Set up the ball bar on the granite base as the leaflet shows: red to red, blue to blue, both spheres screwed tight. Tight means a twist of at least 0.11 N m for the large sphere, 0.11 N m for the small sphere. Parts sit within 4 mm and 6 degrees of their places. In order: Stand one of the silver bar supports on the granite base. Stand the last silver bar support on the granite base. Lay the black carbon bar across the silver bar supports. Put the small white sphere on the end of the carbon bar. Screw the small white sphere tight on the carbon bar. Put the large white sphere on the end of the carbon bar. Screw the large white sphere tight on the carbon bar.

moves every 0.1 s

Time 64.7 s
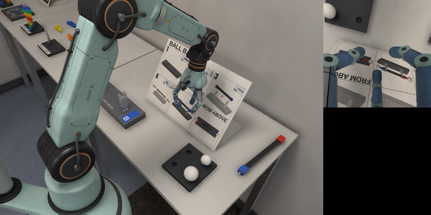C544 R526663418487598483453510588047t500469647i527516647m473516647e473560385

R545497461501499500500
R547498464502498499500
R549501467503498498500
R552504471503497497500
R553509478503496496500
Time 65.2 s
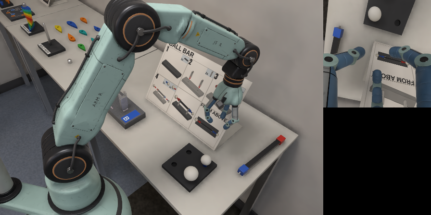C544 R554662397488598487451505587047t500469647i527516647m473516647e486565379

R555514483504496496500
R554520489504495496500
R552526495504495495500
R548533501505495495500
R542537506505496496500
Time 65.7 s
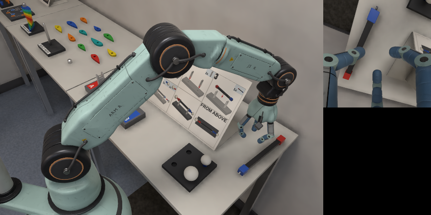C544 R583674391495600494444502583047t500469647i527516647m473516647e506581376

R534537508504497496500
R525533508503497497500
R515525507503498497500
R508517506502499498500
R503508504
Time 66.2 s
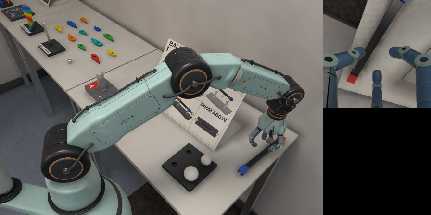C544 R595689394499600500440500580047t500469647i527516647m473516647e516596377

hold
hold
hold
R500502500
R501504499
R501509499
